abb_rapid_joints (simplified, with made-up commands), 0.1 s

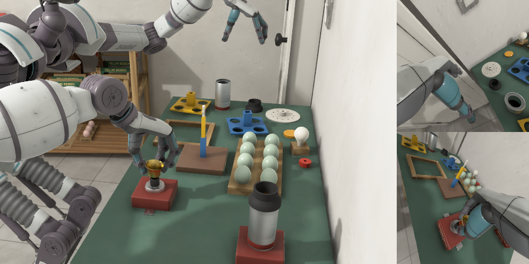R joints 108 87 -68 138 -96 57 -167, 538 -275 101, 0 0 -100, 76 64 0, 22, tips 22 34 153, 29 72 154, 6 81 155. L joints 84 65 -14 110 67 -98 24, 699 470 249, 0 0 -100, -100 0 0, 119, tips 22 14 152, 30 -130 154, 6 -130 154. Torso joints 292. Camera 812 -1173 660, -15 88 -45, 98 18 1
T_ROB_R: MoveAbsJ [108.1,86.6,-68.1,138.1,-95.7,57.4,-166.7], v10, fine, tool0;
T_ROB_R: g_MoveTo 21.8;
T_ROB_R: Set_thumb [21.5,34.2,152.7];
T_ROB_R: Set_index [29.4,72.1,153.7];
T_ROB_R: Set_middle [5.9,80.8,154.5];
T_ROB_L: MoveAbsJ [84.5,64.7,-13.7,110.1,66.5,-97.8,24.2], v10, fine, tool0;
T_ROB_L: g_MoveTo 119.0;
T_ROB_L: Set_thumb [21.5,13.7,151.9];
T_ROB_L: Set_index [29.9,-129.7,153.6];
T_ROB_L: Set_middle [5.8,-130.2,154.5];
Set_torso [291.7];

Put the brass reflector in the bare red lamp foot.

T_ROB_R: MoveAbsJ [107.1,86.2,-68.6,138.6,-97.5,56.7,-165.5], v80, fine, tool0;
T_ROB_R: g_MoveTo 7.1;
T_ROB_R: Set_thumb [21.6,42.1,150.9];
T_ROB_R: Set_index [29.7,68.6,152.5];
T_ROB_R: Set_middle [6.4,75.1,152.6];
